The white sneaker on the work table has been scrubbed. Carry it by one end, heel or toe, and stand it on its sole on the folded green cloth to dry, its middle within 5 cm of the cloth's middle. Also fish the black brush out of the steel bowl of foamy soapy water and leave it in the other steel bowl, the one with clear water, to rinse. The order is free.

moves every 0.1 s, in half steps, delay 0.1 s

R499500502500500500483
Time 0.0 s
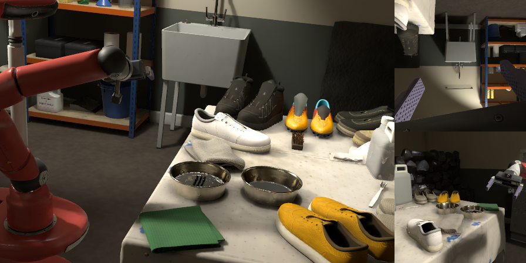C520 R454586604513540591402521504110e366593539

R505502507499504502500
R516508517495508506471
R533516534491516514500
R550524549487526518480
R563530562484534523500
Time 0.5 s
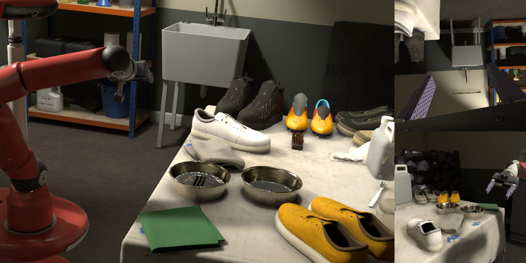C520 R459588609517545588402515512069e367590543

R574534572484540528480e524452596
R579538576483544530500e533454607
R581538577483546530500
R581538575486546529500
R580540574488548530500
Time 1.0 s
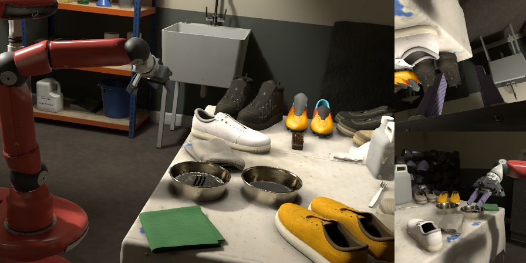C520 R479597628533564570412495546042e374578570

R577542566490544526500
R573544560492536521500
R564542547496526513500
R552538534498518508500
R536528522500510504500
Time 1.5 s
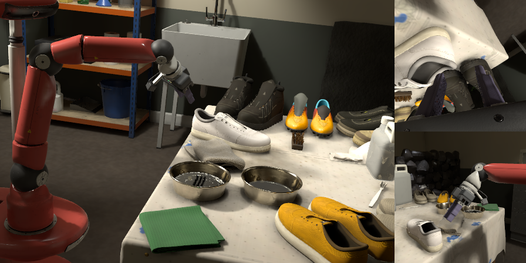C520 R498609644539576553433484572042e388576602

R524520514499506502500
R513510506
R505504503
R500498500500500500500
hold
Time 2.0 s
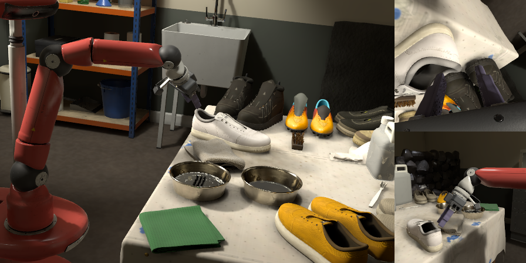C520 R503614647539576551436483575042e393578610

R496498498
R502506501
R510518507500502500500
R518532513502504501500e514508527
R522544519502504501500e517512533
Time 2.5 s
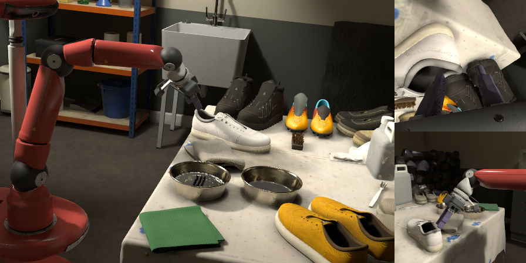C520 R505616648540577550437483576042e394578611

R521544521
R515538519
R511526514
R506518510
R504510506
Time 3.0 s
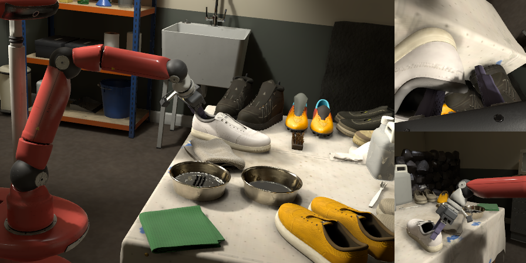C520 R509626653540577550438482576042e398581617

hold
hold
R499498497500502500460
R498498499500502500460
R498498499500500500460
R496498498500500500471
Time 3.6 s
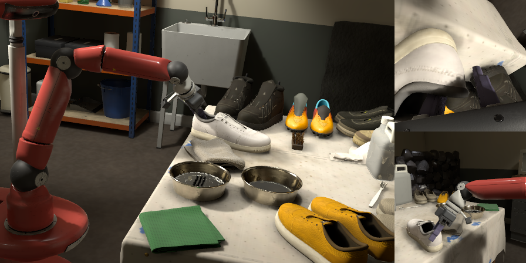C520 R510627653540577550439482577029e399581618

hold
hold
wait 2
R498484499
R498464499
R499436497
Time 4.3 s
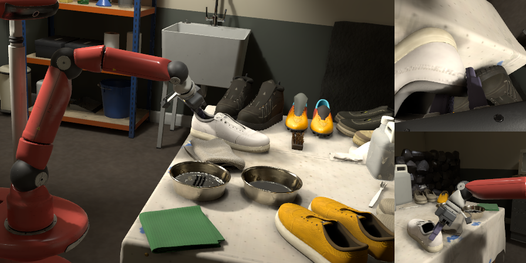C520 R510626653539577550439481577018e399581618

R499420497
R499426497498498495500
R498444499
R499468497
hold
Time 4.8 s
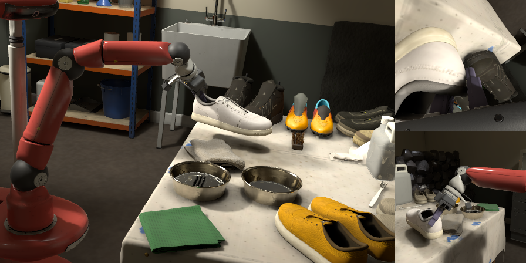C520 R510611653539577550439481577018e401582618

hold
R498496499
hold
R498496499498500495500
R496496489498502495500
R490494475
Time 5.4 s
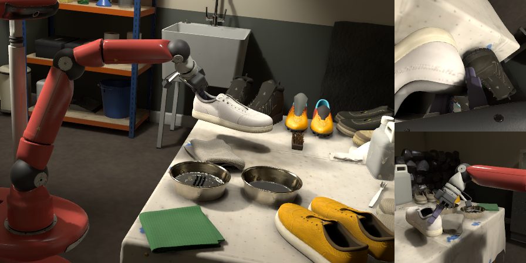C520 R510610653540577550438482577018e401582618

R483494452497504496500
R475496432497508496500
R469494414500510496500
R462494399500510496500
R460496390497510496500
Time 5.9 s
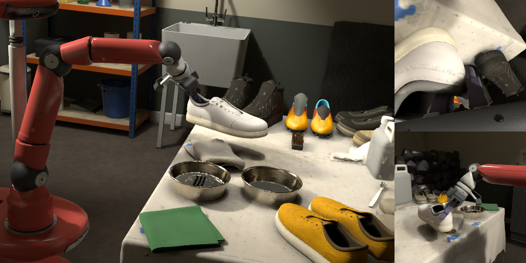C520 R504609638544576548443482580018e393578609

R459496387497512496500
R459496387499512497500
R458496389499510497500e456502412
R461496388497510496500e458506417
R461496388497510496500e456508425
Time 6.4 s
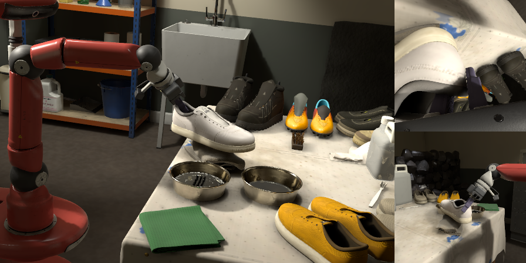C520 R494609609549576543452482586018e380575585

R464494387497512496500e460510441
R469496385499512497500e468510456
R476496384497512496500e478508467
R482496380497512496500e488506474
R489494381497512496500e499506479
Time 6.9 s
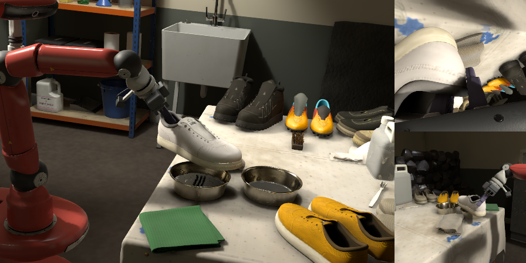C520 R486609579554575538461483590018e370578571

R491494380497512496500e506506478
R492496383497512496500e510506474
R491496380497512496500e511510463
R493496381497512496500e513514455
R493496381497512496500e512520448
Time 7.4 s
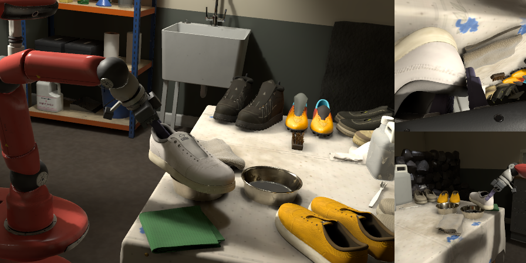C520 R484609548558575532471482594018e371580564

R495500386497512496500e513522446
R497508396496512498500e513524446
R503520412496510498500e512522452
R505532434497508496500
R510540456495506496500
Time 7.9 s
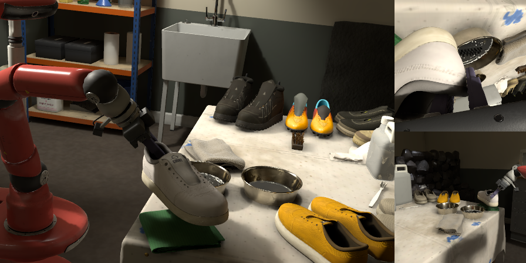C520 R484612521561575526480482596018e374586549

R511540477
R512534490496502498500
R507524495
R503514499
hold
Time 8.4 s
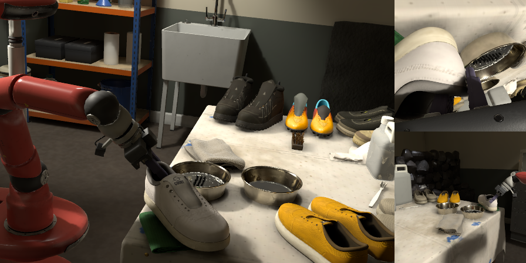C520 R487622516562575525482483597018e375589544

R500502500500502500524
hold
R500502500500500500500
hold
hold
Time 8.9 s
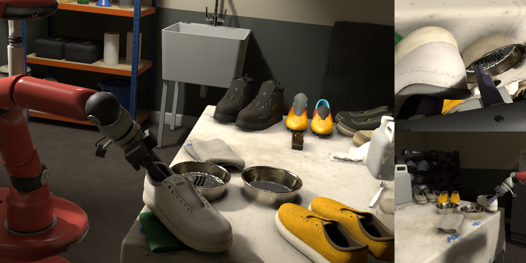C520 R487622516562575524483483597042e376589544

hold
hold
hold
R498496504
R497496505
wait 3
R490482497
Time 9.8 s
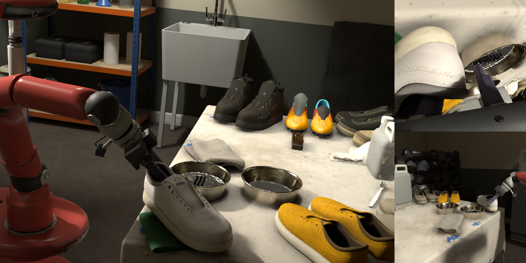C520 R487622516562575524483483597042e375589545

R482466496496500500500
R480448499482496496500
R488444510465492494500
R507454523447486494500
R523472536436484498504
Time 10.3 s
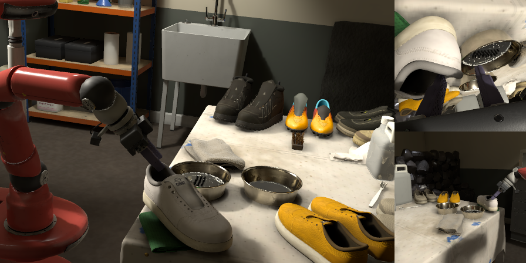C520 R484613516563576516480496598042e374586550

R535488543431482504500
R538496545432482512505
R539500548435480520500
R537500547440480527504
R536500549443480535500e547502503
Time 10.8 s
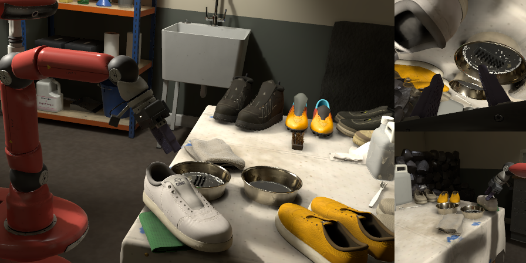C520 R492610526558579480462547580051e379578572

R536502549447478541505e558516459
R537502547456478545500e577528437
R535502546461480548500e599536448
R535502548468478551500e614542471
R534506550473476556500
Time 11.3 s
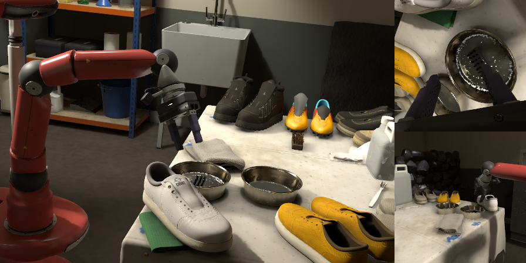C520 R502611539535582454430555545060e397582564

R531512546481476557500
R527518544487476558500
R519526534496478554500
R514532522501480545500
R505532504502486532500
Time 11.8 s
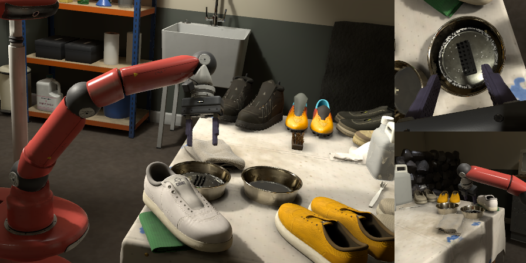C520 R510615550504584446404517520060e427595567

R498528495502492519500
R495518491502496510500
R496508494
hold
hold
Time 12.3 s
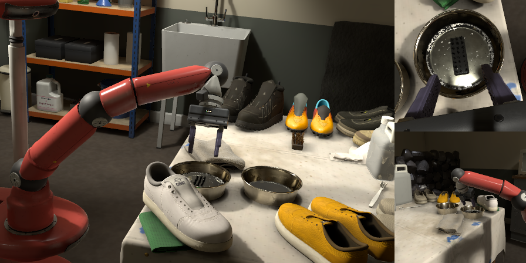C520 R511621550493585447401500513060e434600568

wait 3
R497500496
hold
hold
R498498499
hold
R497504496
R498518490500504500500
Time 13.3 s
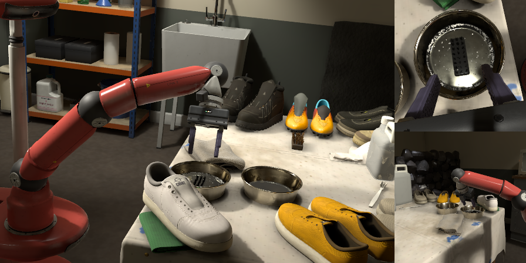C520 R511621550493585447401500513060e433600567

R497534483500506500500
R495550478500506500500
R494556475501506498500
R493552477
R495542482502502501500
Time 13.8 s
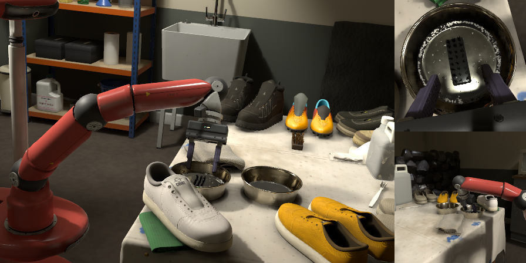C520 R510632545491585448402500518060e432601562

R496530489
R499520493
R497508496
hold
hold
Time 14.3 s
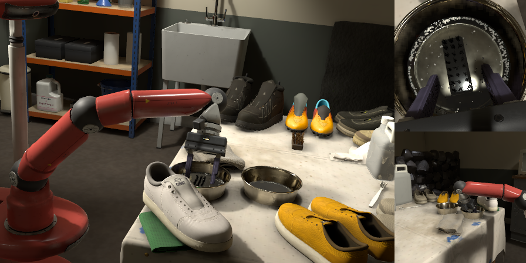C520 R510639543490585448402499518060e431602559

R498498499500500500460
R498498499500500500460
R498498499500500500460
R497498501500500500460
R497498501500500500490
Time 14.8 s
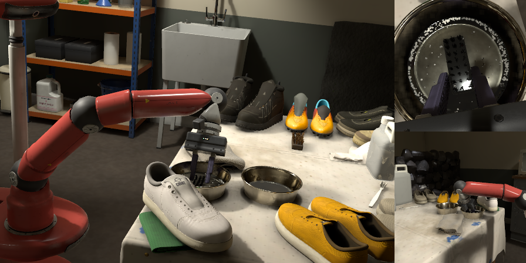C520 R510638542490585448402499518031e431601559

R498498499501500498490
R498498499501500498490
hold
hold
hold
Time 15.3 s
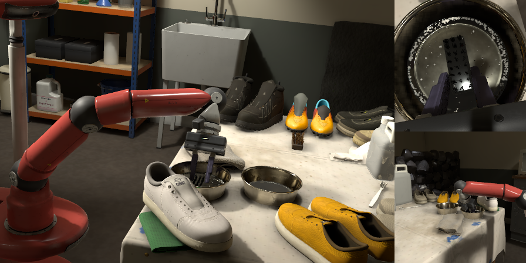C520 R510638543490585448402500518031e430601559

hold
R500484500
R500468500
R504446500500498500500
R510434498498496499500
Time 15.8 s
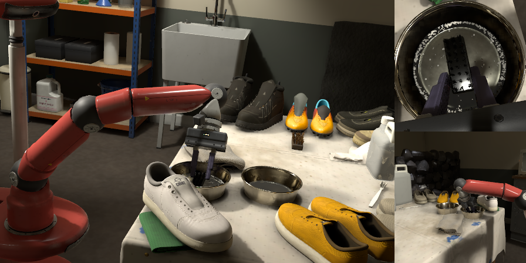C520 R510634543490585449402500518031e431601559

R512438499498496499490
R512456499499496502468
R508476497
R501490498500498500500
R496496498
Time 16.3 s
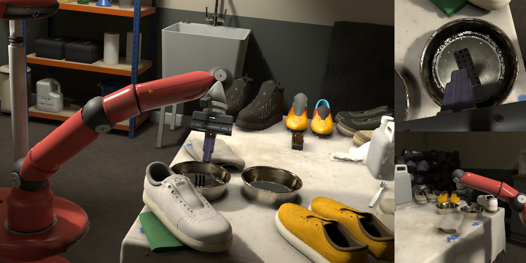C520 R513623542491585448401499515000e437603566

hold
hold
R498498499500500500540
R496498498500500500540
R498498499500500500540
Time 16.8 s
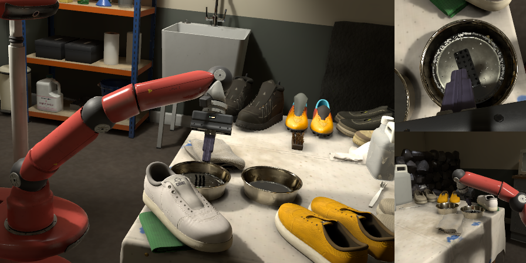C520 R513623542492585448401499515006e436603566

R498498499500500500540
R497500501500500500533
hold
hold
R498498499
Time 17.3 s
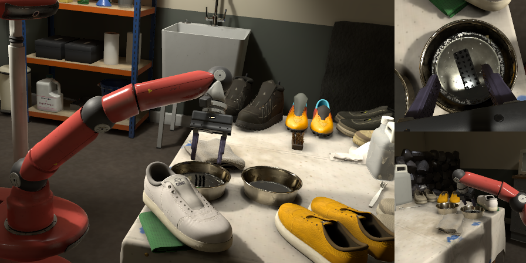C520 R513623542492585448401499515060e436603566

hold
hold
R495496511500494500500
R490494522501488498500
R484504528501482498500
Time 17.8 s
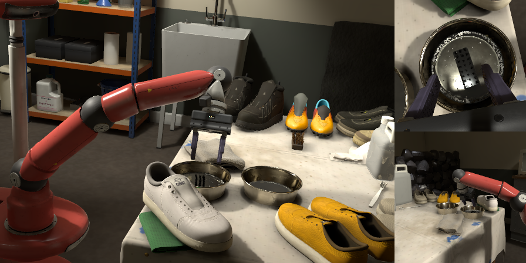C520 R513622544493585448401499512060e436602565

R482524523501480498500
R488546506500486500500
R494556486
R498556477
R498544481
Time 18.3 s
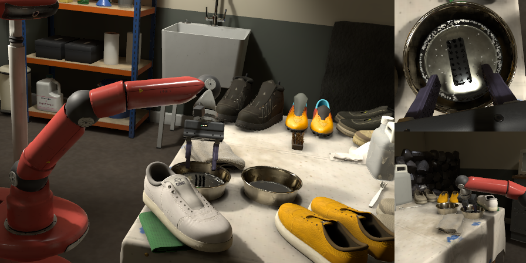C520 R510632545499585447400500501060e427598560

R499530488
R499520493
R498510495
hold
hold
